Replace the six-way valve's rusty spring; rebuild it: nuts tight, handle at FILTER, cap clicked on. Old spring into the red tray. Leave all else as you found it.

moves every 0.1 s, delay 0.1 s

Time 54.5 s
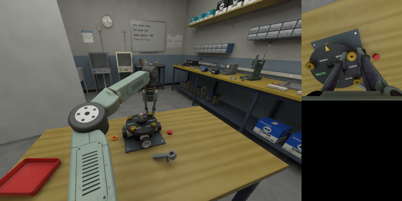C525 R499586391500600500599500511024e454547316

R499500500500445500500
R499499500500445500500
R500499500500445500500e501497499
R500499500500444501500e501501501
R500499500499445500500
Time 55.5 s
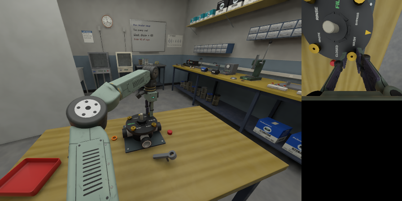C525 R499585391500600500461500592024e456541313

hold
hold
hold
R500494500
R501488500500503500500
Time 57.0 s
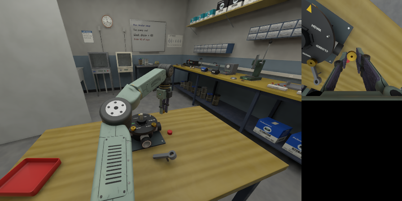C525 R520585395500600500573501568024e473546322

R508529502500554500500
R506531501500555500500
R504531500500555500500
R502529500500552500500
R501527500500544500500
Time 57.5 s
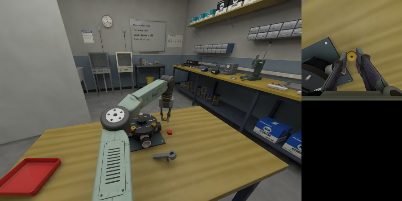C525 R523600396500600500598500479024e470556325

R501526501500535500500
R500518500500520500500
R500511500
R500504500
hold
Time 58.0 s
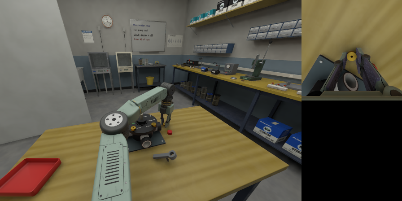C525 R524610396500600500581500441024e468562326

hold
R500500500500500500515
hold
hold
hold
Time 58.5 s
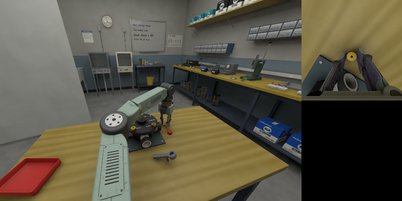C525 R524610396500600500581500441035e468562326

hold
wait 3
R500490500
R500479500500502500500
R499463500500513500500
R497452499500527500500
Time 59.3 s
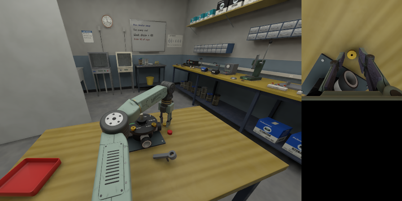C525 R524606396500600500580500441039e469560326

R494447498500538500500
R488446497500545500500
R480448495500548500500
R473452493500548500500
R464461491500547500500
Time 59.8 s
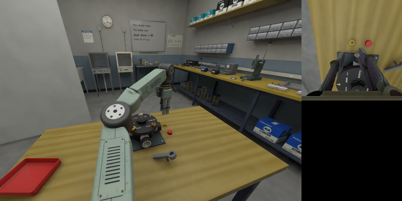C525 R519580395500600500527500404039e472550323

R456470490500547500500
R450482488500548501500
R447491487500548501500
R445499486499548501500
R446505487499547500500
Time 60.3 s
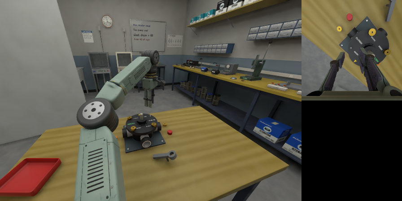C525 R499567390500600501454501411039e459545316

R447512487499548500500
R451520488500547500500e460512479
R462531490500542500500e465511480
R475538493499534500500e472515484
R487535497499521501500e482517492
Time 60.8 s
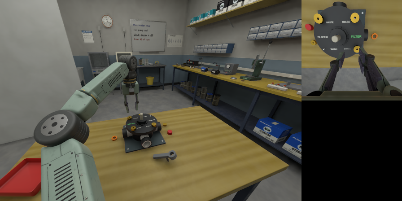C525 R473573383500600501403501474039e438550306

R496525499
R500514500500501500500
R500509500500499500476
R500505500
hold
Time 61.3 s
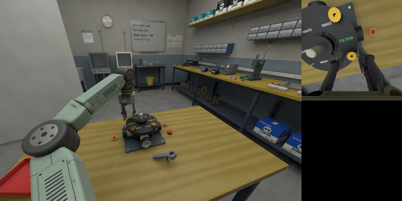C525 R468586382500600500400500499039e433556304

hold
hold
hold
hold
hold
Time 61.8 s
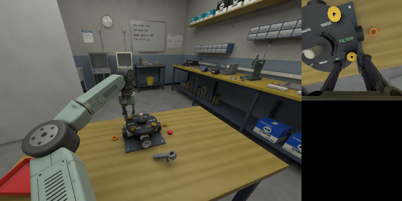C525 R468587382500600500400500498025e433556304

hold
hold
hold
hold
hold
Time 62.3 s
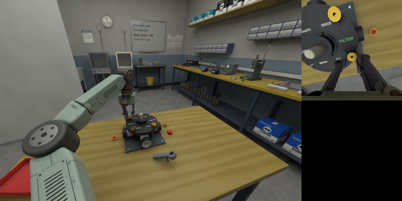C525 R468587382500600500400500498023e433556304

hold
R500499500500495500500
R500499500500486500500
R500499500500468500500
R500499500500452500500
R500499500500444500500
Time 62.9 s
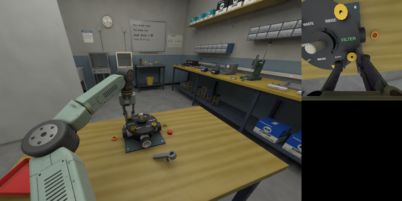C525 R468587382500600500403500477023e433555304

R500499500500441500500
R499499500500441500500
R499499500500441500500
R499499500500441500500
R499499500500441500500
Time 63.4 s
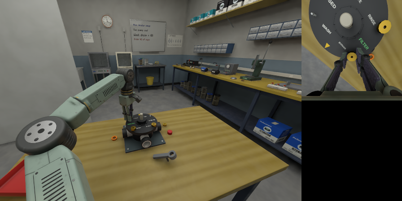C525 R468587382500600500468500405023e433551302

R499499500500441500500
R499499500500442500500
R499499500500442500500
R499499500500441500500
R499499499500442500500e501494497
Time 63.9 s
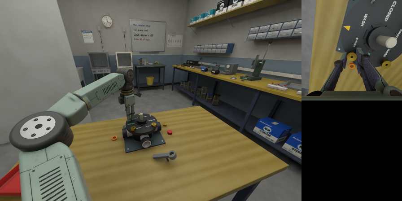C525 R468587382500600500566500425023e434546301

R499499499500442500500e500498499
R500499499500440500500
R500499499500441500500e499501500
R500499499500442500500
R500499499500441500500e500499500
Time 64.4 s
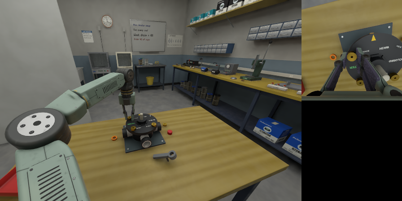C525 R468587382500600500598500519023e435544300

R500499499500442500500e500502501
R500499499500441500500
R500499499500441500500e500500500
R500499499500440500500e499501501
R500499500500441500500
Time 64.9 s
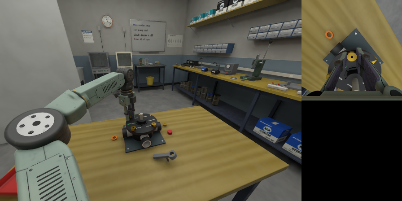C525 R468587382500600500543500590023e435544299

R500499500500443500500e501500501
R500499500500450500500
R500499500500462500500e500500500
R500499500500478500500
hold
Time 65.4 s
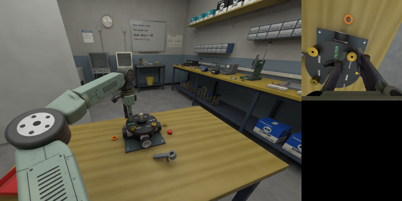C525 R468587382500600500451500587023e435544299

hold
hold
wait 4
R500498500500505500511
R500498500500514500500
R500498500500531500500
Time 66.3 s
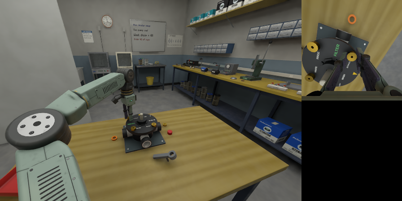C525 R468587382500600500442500582024e435544300

R500499499500546500500
R500501500499555500500
R500501500499556500500
R500500500500557500500
R499500500500556500500
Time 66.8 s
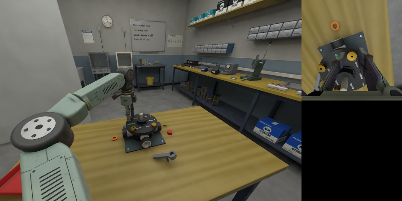C525 R468586382500600500506500600034e434548301

R499500500500557500500
R500501500500557500500
R500501500500556500500
R500500501500557500500
R500500501500557500500
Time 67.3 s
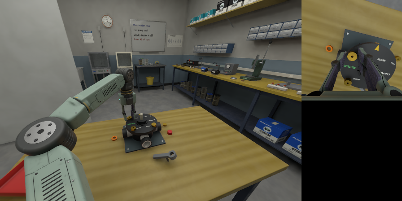C525 R468587382500600500587500549034e433553303

R501500500500556500500
R501500500500557500500e501498500
R500500500500556500500
R499500500500557500500
R500500500500556500500
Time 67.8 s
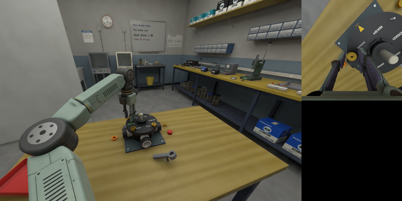C525 R468587382500600500588500453034e433554304

R500500500500557500500e500498499
R501500500500557500500
R500499500500557500500
R500501501500556500500
R500500500500556500500e501495499
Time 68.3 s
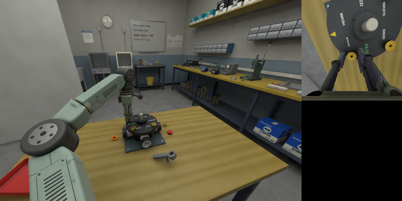C525 R468586382500600500497500400034e433555304

R501500500500557500500e501492497
R500499499500557500500
R500500500500557500500
R500500500500556500500e500500500
R500500500500554500500e501495499
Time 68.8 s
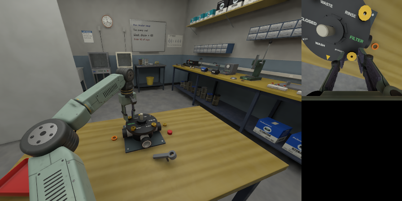C525 R468586382500600500414500449034e433555304

R500500500500548500500
R500500500500537500484
R500500500500517500500
R500500500500495500500
R500500500500470500500
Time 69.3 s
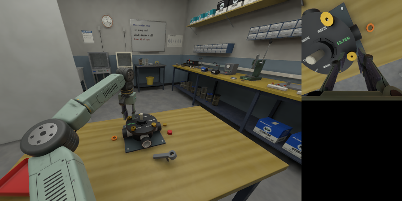C525 R468586382500600500402500518031e433555304

R500500500500452500500
R500500501500443500500
R500500501500441500494
R499500500500442500500
R499500500500442500500
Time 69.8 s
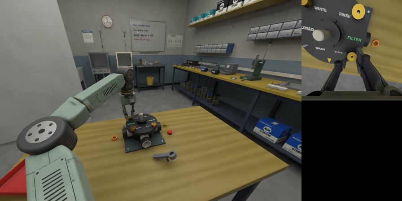C525 R468586382500600500418500443024e433552303

R499500500500441500500
R499500500500443500500
R499500500500442500500
R499500500500442500500e504486495
R499500500500441500500
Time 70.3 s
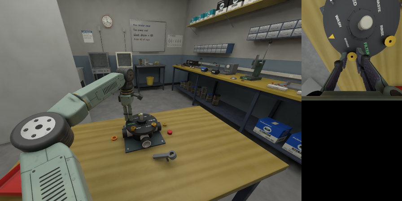C525 R468586382500600500495500400024e434547301

R499500500500441500500e501497499
R499500500499442500500
R499500499499442500500e501498500
R500500499500442500500e499501500
R500500499500441500500
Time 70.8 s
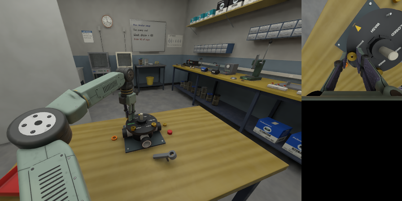C525 R468586382500600500588500453024e435544300

R500500499500442500500e499502501
R500500499500442500500e499501501
R500500499500441500500e499500500
R500500499500442500500e499502501
R500500500499441500500
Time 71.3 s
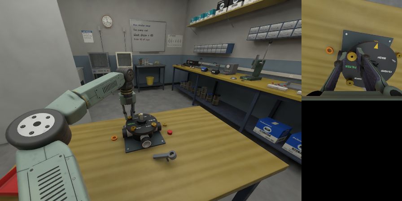C525 R468586382500600500586500552024e435544300

R500500500499442500500e501500501
R500500500500443500500e500500500
R500500500500442500500
R500500500500441500500e500502501
R500500500500443500500
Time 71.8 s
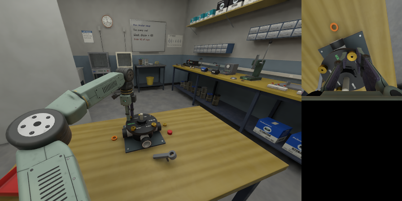C525 R468586382500600500511500599024e435544300

R500500500500452500500
R500500500500462500500e502495499
R500500500500477500500
hold
hold
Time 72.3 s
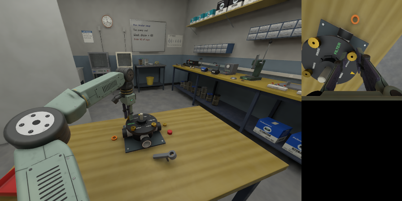C525 R468586382500600500431500572024e435543299

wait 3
R500501500
hold
hold
R500501500500506500511
R500501500500514500500
R500501500500531500500
R500500500500547500500
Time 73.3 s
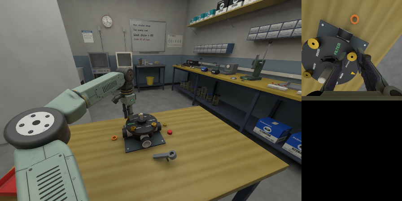C525 R468586382500600500434500575027e435543299

R500500501500557500500
R500500500500558500500
R500500500500557500500
R500500500500557501500
R500500500500557500500
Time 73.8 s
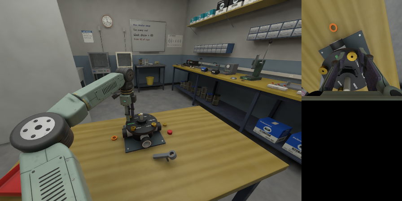C525 R468586382501600500525500597035e434548301

R500500500500558500500
R499500500500558500500
R500500501501559500500
R500500500500557500500
R500501500500557500500
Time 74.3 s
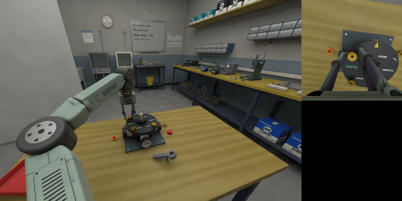C525 R468586382500600500592500539035e433553303

R500500501500559500500e500503502
R500500500500558500500e500498500
R500500500500558500500
R500500500500558500500
R500500501500559500500e501500500
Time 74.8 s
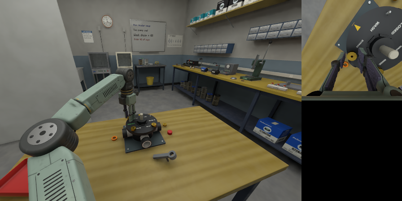C525 R468587382500600500575500434035e433554304

R500500500500559500500e501496499
R500500500500558500500
R501500500500558500500
R501501500500558500500e500499499
R500500500500559500500e500495497
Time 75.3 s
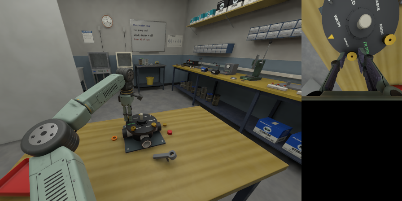C525 R468586382500600500493500400035e433555304

R499499499500557500500
R500500500500558500500
R501500500500559500500
R501500500500557500500e500500500
R500500500500549500500e500494497
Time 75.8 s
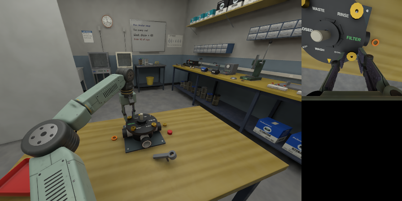C525 R468587382500600500407500464035e433556304

R499500500500537500484
R500500500500517500500
R500500500500495500500
R500500500500471500500
R500500500500452500500
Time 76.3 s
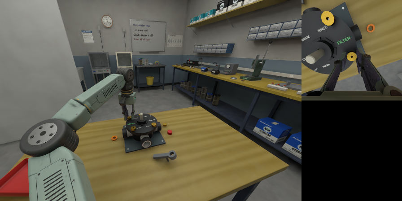C525 R468587382500600500401500512025e433554304

R500500500500444500500
R500500500500441500494
R500500500500442500500
R500500500500442500500
R500500500500442500500
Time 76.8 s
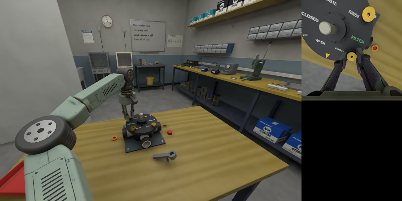C525 R468587382500600500432500427024e433551302

R500500500500443500500e503487495
R500500500500443500500
R500500500500443500500
R500500500500441500500e501496498
R499500500500442500500e500500500
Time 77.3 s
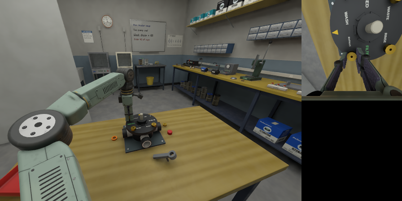C525 R468587382500600500518500402024e435545300

R499500500500441500500
R499500500500442500500e500500500
R499500500500442500500
R499500500500441500500e500500500
R499500500500442500500e499503501
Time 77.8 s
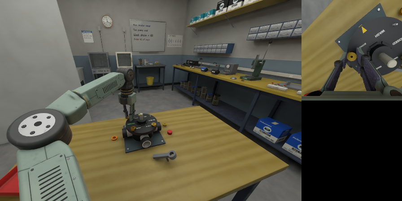C525 R468586382500600500596500474024e435544300

R499500500500443500500
R499500500500442500500e499500500
R499500500500441500500e499501500
R499500500500442500500
R500500500500442500500e500501500
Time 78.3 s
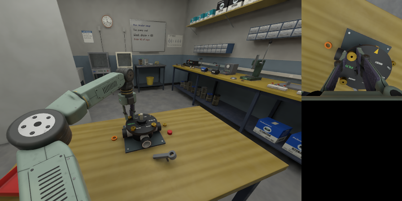C525 R468586382500600500572500569024e435545300

R500500499500442500500e499501500
R500500499500441500500e499500500
R500500499500441500500e499501501
R500500500499444500500
R500500500499451500500
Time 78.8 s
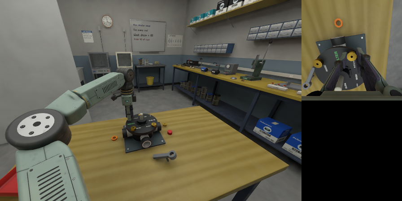C525 R468586382500600500478500598024e435545300

R500500499500461500500
R500500499500478500500
hold
hold
hold
